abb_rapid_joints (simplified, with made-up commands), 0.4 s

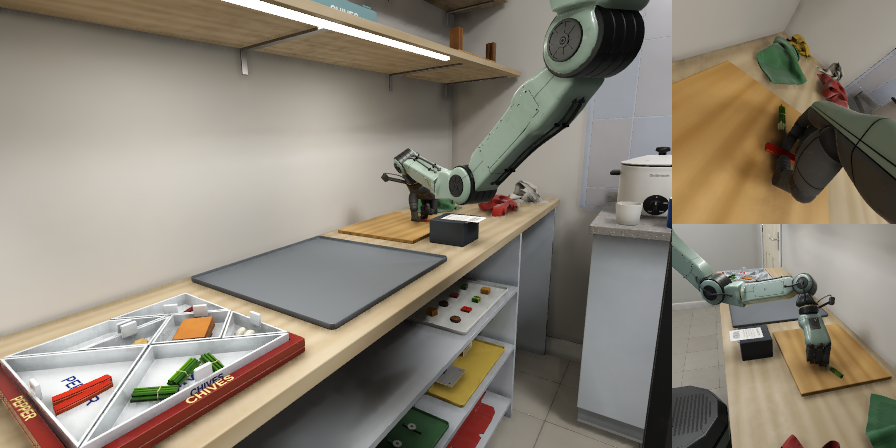R joints 31 43 61 -32 -85 59, 648 -450 13, 0 0 -100, -4 -100 0, 2, tips 22 41 128, 24 70 130, 8 53 86, -13 48 76. Torso joints 578. Base. Camera -56 850 333, 64 -74 -21, -76 -64 -4
MoveAbsJ [30.6,42.5,61.2,-32.1,-85.0,59.0], v10, fine, tool0;
g_MoveTo 1.5;
Set_thumb [22.1,40.7,127.9];
Set_index [24.3,70.0,130.1];
Set_middle [8.3,52.5,85.7];
Set_ring [-13.0,48.1,76.0];
Set_torso [578.0];
Set_base [0.0,0.0,0.0];

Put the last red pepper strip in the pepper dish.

MoveAbsJ [30.6,43.2,63.5,-32.0,-87.4,57.4], v60, fine, tool0;
g_MoveTo 0.0;
Set_thumb [22.2,43.2,127.3];
Set_index [25.3,65.8,128.5];
Set_middle [8.4,52.6,78.9];
Set_ring [-13.0,49.2,70.7];
